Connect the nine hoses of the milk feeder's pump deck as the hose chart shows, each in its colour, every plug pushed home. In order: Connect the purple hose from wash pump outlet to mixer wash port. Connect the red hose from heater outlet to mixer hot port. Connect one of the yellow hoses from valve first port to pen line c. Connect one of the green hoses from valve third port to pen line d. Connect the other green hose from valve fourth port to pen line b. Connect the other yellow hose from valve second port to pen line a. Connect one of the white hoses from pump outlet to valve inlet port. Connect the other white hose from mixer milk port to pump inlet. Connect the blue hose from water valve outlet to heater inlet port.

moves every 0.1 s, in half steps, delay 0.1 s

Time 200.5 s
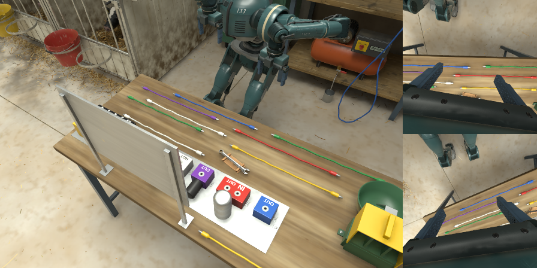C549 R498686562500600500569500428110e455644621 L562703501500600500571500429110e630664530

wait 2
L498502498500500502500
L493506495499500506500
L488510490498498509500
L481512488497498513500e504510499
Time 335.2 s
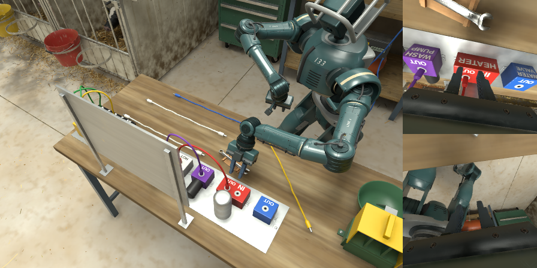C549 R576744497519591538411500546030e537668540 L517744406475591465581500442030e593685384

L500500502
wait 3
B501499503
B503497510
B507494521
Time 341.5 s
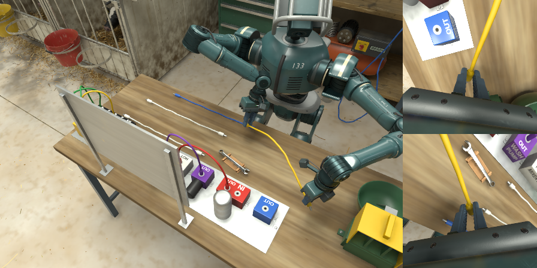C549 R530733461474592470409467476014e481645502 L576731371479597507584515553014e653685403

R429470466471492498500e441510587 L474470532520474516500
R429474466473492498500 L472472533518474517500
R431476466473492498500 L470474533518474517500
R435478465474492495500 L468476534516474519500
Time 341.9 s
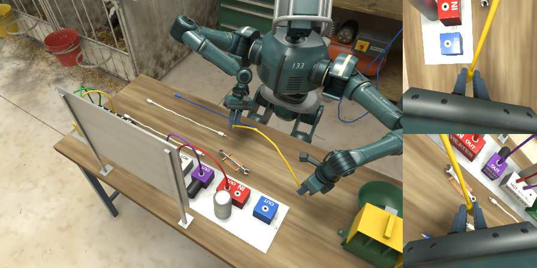C549 R516727455478585452410464477014e471648517 L571726377466593514572516568014e655684404

R437478463474492493500 L465478536516474519500
R439480462476494491500e471538574 L463478537514474519500
R443482463477494491500e479536562 L461480537514474519500
R449482462477494489500e483538553 L459482538515474521500
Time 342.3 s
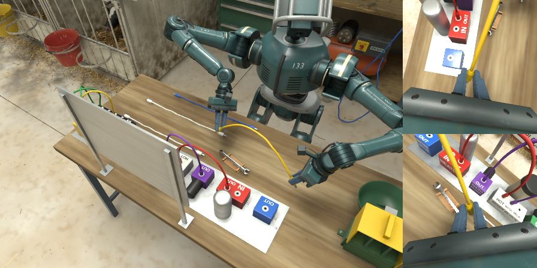C549 R501722446487574434409465479014e461659537 L562720386448584516552516584014e659685406

R451486462477496489500e487536542 L457484536513474522500
R455486463479496486500e491530533 L452486535513474520500
R461488463480498484500 L450488535513474522500
R463490463480498484500 L448488536513474522500
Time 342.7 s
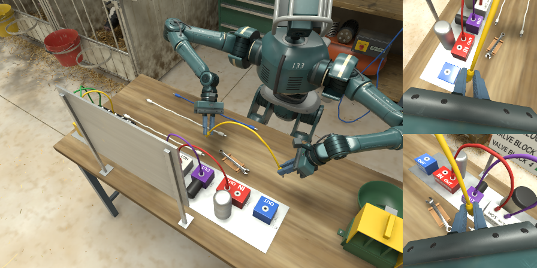C549 R490718437496563422406471481014e458666544 L552716393433573512531513594014e661687406

R468492464482500482500 L446490534511474522500
R472492467482500482500 L444490533511474524500
R481492467483502479500 L443492531511474524500
R487494468485504479500e495514497 L443494529511476524500e475502489
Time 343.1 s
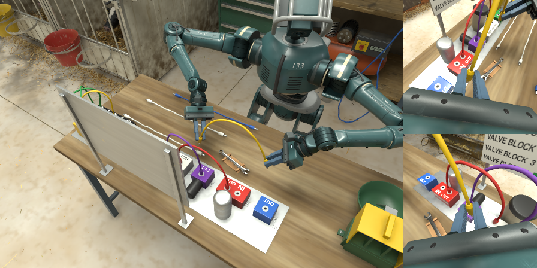C549 R484717430503553415403480484014e457670545 L541714400421561504513509599014e659688405

R492496471487504478500e495522489 L444494527511478524500
R495498477489506480500e494530491 L452494523511480522500
R496500482490506484500e495524495 L461496517508484517500
R499500488494502489500e497518497 L474496510505490511500
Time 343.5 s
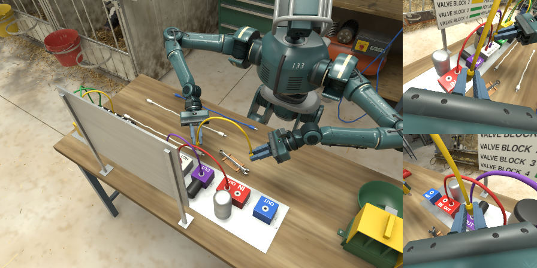C549 R482716424508543410401495489014e456675543 L529713406412546495495502600014e653689403

R501498494497500495500 L487498505
L496500501500498502500
hold
R500500500
